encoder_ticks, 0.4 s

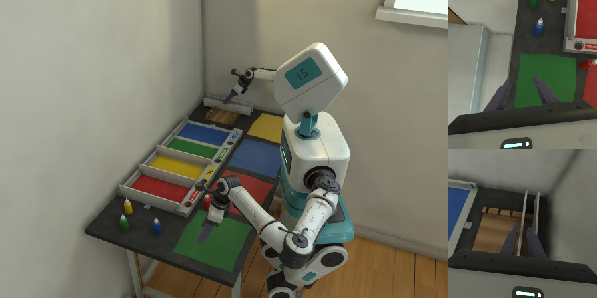R joints 71 105 -86 64 114 -46 -23, 335 -822 889, 52 -25 -82, -43 -90 1, 26. L joints 100 62 -88 119 -95 84 -134, 474 254 959, 34 -6 -94, -18 -98 0, 64. Torso joints 306. Base. Camera 454 1217 2058, -4 -80 -60, -100 5 1
2853,3242,1075,2775,3340,1523,1788,26,3187,2759,1051,3398,967,3004,528,64,306,0,0,2048

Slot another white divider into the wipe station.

2855,3227,1013,2767,3385,1574,1762,26,3187,2759,1051,3399,967,3004,528,64,306,0,0,2048
